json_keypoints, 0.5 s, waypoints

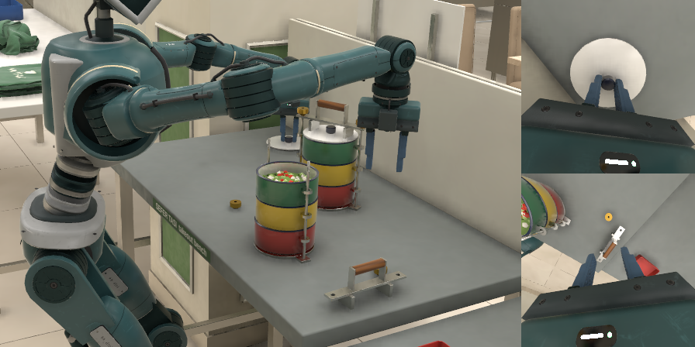R 552 -301 1072, 0 0 -100, 94 -33 0, 45. L 531 555 844, 0 0 -100, -96 26 0, 23. Base. Camera 101 -1680 1584, 14 92 -35, 99 -14 3
{"right": {"points": [551.9, -301.0, 1192.2, 520.8, -289.9, 1072.2, 582.5, -311.7, 1072.1]}, "left": {"points": [531.3, 556.0, 964.0, 509.9, 561.2, 844.0, 551.8, 549.7, 843.9]}, "base": [0.0, 0.0, 0.000]}

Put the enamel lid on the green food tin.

{"right": {"points": [551.9, -300.9, 1192.2, 520.8, -289.8, 1072.2, 582.6, -311.6, 1072.1]}, "left": {"points": [530.8, 553.9, 995.0, 520.6, 555.9, 875.0, 540.2, 550.9, 875.0]}, "base": [0.1, -0.2, 0.000]}
